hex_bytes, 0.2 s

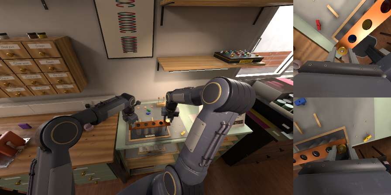R 154 586 452, -1 100 0, 99 1 -10, 37. L -108 585 418, 0 100 0, 71 0 -71, 37. Base. Camera 739, 0 63 77, 100 0 0

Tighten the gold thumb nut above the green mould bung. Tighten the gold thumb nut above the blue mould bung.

8087F88017EB7F6319A9B7F57FE8037FA7FE313A91800800800
